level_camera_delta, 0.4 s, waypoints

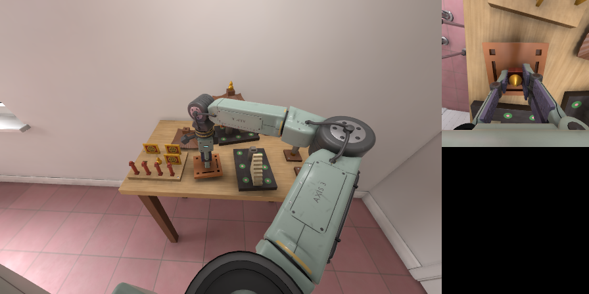R -58 488 435, 0 100 0, -16 0 99, 26. Base. Camera 547, 0 68 73, 100 0 0

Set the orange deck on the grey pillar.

R551437513500456500491 B500500500
